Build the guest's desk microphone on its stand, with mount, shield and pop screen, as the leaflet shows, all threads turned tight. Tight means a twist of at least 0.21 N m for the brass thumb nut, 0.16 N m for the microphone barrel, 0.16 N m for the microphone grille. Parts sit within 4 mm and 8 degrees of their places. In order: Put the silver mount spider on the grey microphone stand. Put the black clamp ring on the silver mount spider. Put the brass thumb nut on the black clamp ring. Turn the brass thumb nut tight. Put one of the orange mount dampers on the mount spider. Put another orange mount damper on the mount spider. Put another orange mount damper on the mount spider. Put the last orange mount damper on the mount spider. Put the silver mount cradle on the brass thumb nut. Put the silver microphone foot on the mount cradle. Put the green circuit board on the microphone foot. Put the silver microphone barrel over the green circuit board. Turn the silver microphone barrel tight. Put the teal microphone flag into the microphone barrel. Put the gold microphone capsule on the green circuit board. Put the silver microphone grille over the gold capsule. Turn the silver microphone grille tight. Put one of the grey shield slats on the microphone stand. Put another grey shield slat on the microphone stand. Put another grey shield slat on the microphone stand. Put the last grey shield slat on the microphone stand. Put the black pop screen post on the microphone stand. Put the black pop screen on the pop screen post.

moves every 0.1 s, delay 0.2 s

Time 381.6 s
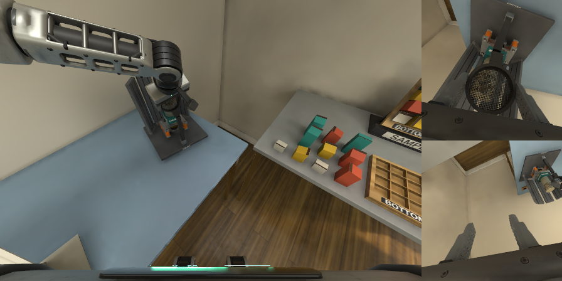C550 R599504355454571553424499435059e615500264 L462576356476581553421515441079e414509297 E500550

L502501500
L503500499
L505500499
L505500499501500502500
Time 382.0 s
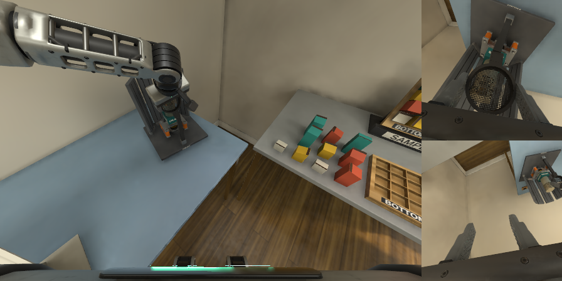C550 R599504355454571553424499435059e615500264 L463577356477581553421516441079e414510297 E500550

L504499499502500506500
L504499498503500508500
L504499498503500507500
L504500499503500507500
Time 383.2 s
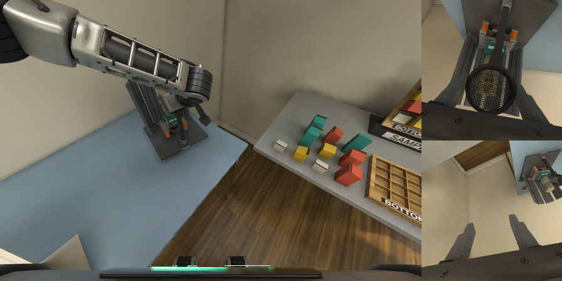C550 R599504355454571553424499435059e615500264 L468577354456566561418500442079e430508302 E500550

L498505500
L499505500
L500506500
L500506500
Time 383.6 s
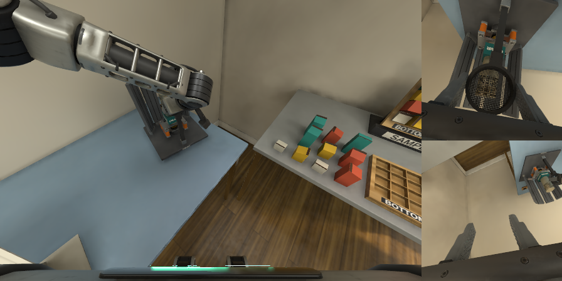C550 R599504355454571553424499435059e615500264 L467579354456565562418499442079e431509302 E500550

L500506500
hold
hold
hold
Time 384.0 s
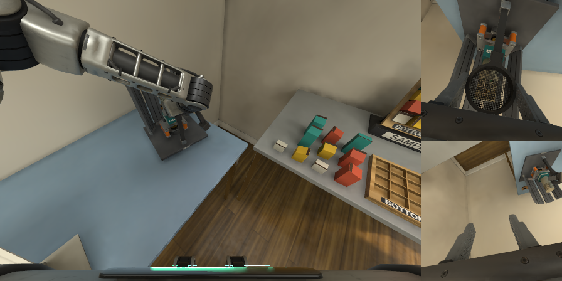C550 R599504355454571553424499435059e615500264 L467581354456565562418500442079e431510303 E500550

L500502501499500500500
L499502501
L498502501498499499500
L498502501497499499500
hold
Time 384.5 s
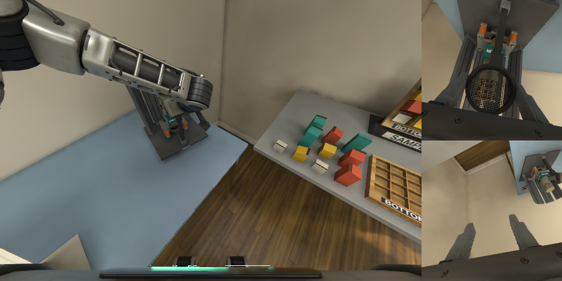C550 R599504355454571553424499435059e615500264 L467581354455565562418499442079e431510303 E500550

L499502501
hold
hold
hold
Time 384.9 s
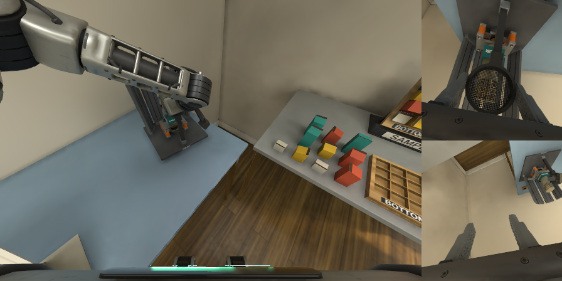C550 R599504355454571553424499435059e615500264 L467581355455566560419499441079e430511303 E500550

hold
L499502500499500500515
hold
L500501500
hold
L500499499
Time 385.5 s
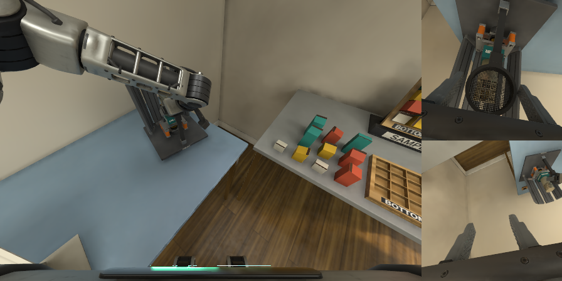C550 R599504355454571553424499435059e615500264 L466581355455567560419498442094e430511303 E500550

L501496499
L502492497
L505485494
L508479491
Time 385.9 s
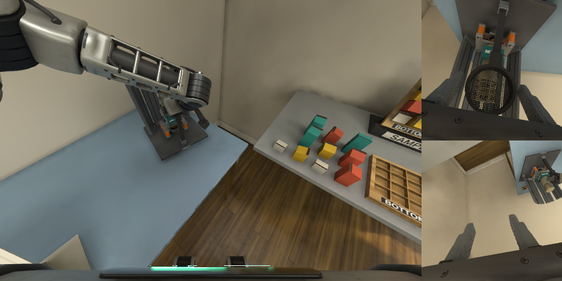C550 R599504355454571553424499435059e615500264 L467581355455567560419498441094e430510303 E500550

L513473487
L518469484
L522468482e513480494
L522471481e515481494
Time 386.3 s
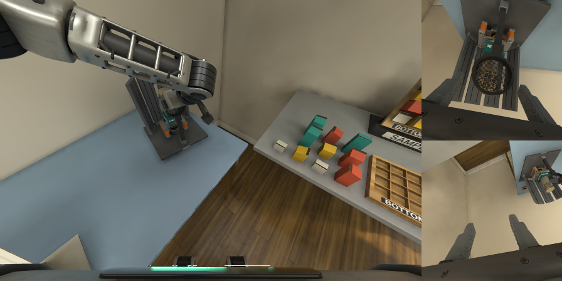C550 R599504355454571553424499435059e615500264 L470572351456567560419498441094e431506301 E500550

L517478485
L511486491
L505493496
hold
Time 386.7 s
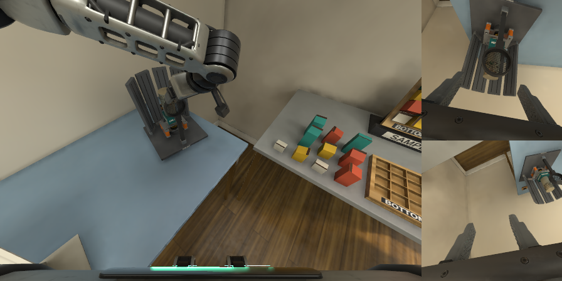C550 R599504355454571553424499435059e615500264 L479560343456567560419498442094e436498299 E500550

hold
hold
hold
hold
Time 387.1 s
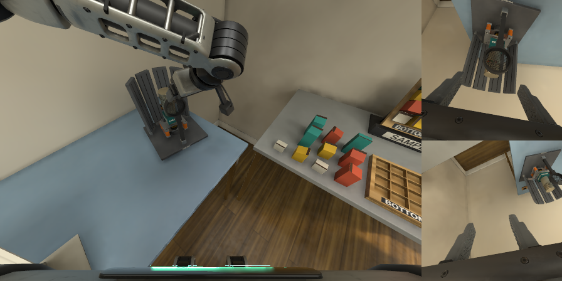C550 R599504355454571553424499435059e615500264 L480558342455567560419498441094e437497299 E500550

hold
hold
hold
hold
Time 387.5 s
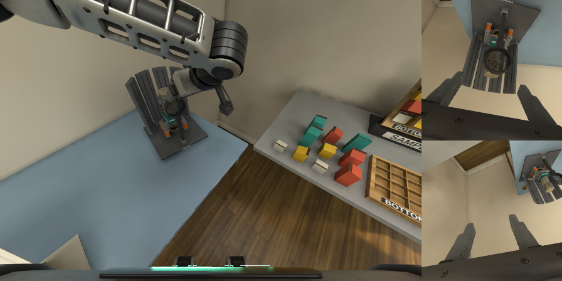C550 R599504355454571553424499435059e615500264 L480558342455567560419498441094e437497299 E500550

hold
